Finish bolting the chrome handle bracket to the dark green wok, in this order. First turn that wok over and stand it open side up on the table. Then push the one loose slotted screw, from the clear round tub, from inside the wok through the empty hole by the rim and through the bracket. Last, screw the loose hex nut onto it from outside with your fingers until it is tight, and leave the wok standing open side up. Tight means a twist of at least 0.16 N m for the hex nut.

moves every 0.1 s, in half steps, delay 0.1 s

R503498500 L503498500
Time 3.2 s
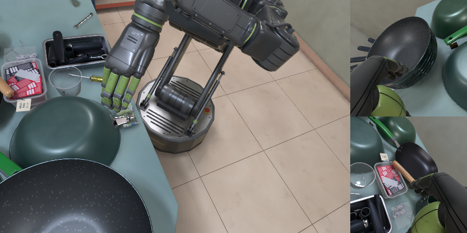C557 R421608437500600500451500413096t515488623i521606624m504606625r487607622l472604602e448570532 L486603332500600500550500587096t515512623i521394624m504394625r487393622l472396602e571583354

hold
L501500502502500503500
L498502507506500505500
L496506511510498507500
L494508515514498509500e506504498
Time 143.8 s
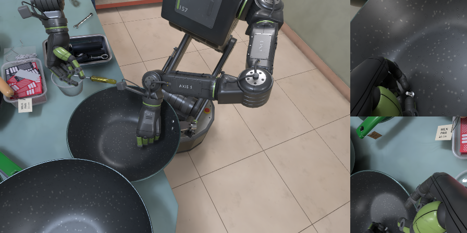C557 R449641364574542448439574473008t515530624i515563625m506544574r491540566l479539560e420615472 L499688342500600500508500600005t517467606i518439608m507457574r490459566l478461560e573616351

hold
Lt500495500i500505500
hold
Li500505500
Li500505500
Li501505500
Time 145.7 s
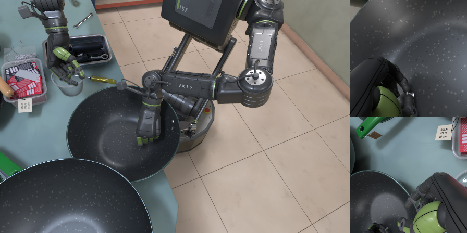C557 R449641364574542448439574473008t515530624i515563625m506544574r491540566l479539560e420615472 L499687342500600500508500600000t517463606i519446608m507456566r490459559l479460554e573616351

hold
hold
L503490500
L503482500e499486498
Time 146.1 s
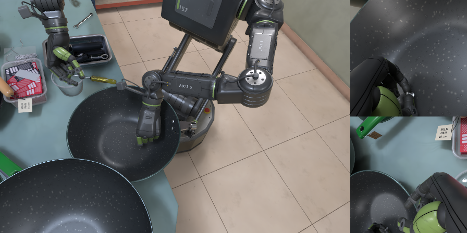C557 R449641364574542448439574473008t515530624i515563625m506544574r491540566l479539560e420615472 L499687342500600500508500600000t517463606i519446608m507456566r490459559l479460554e573616351

L501480502
L501482502
L501486502
hold
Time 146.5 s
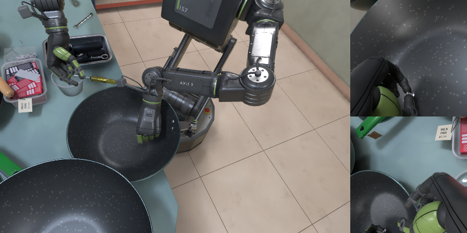C557 R449641364574542448439574473008t515530624i515563625m506544574r491540566l479539560e420616472 L499684342500600500508500600000t517463606i519446608m507456566r490459559l479460554e573613350

hold
hold
L502492499505496504500
L500486497512490506500
L499482496515486506500
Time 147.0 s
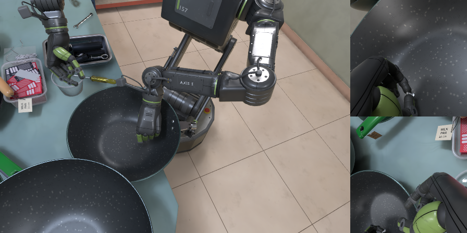C557 R448641364574542448439574473008t515530624i515563625m506544574r491540566l479539560e420616472 L499683342499600502507498600000t517463606i519446608m507456566r490459559l479460554e574613350

L498478497519482508500
L498474497523480510500
R503498500 L498472497524478509500
R505498496497496500500 L496472495524478509500
